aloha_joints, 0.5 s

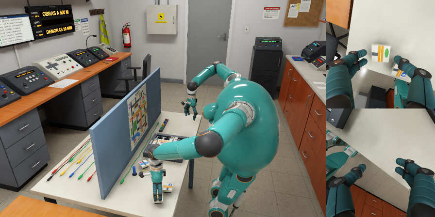R joints 64 86 -68 135 -98 76 -69, 308 -283 119, 1 0 -100, 69 -72 0, 68, tips 0 -43 146, 12 42 146, -12 42 147. L joints 63 94 -82 111 -92 60 -39, 349 440 58, -1 2 -100, 32 -95 -2, 62, tips 0 40 145, 12 -39 146, -12 -39 147. Torso joints 486. Base. Camera 85 1243 910, 25 -87 -43, -96 -27 -1
[1.091, 1.638, -1.436, 1.932, -1.608, 1.052, -0.679, 0.49, 0.000, 0.040, 0.145, 0.012, -0.039, 0.146, -0.012, -0.039, 0.147, 1.110, 1.498, -1.181, 2.351, -1.702, 1.325, -1.199, 0.54, 0.000, -0.043, 0.146, 0.012, 0.042, 0.146, -0.012, 0.042, 0.147, 0.486, 0.000, 0.000, 0.000]

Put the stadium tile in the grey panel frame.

[1.095, 1.594, -1.508, 1.900, -1.643, 0.990, -0.661, 0.36, 0.000, 0.031, 0.145, 0.012, -0.030, 0.147, -0.012, -0.030, 0.147, 1.107, 1.494, -1.184, 2.347, -1.703, 1.324, -1.200, 0.54, 0.000, -0.043, 0.146, 0.012, 0.043, 0.146, -0.012, 0.042, 0.147, 0.487, 0.000, 0.000, 0.000]
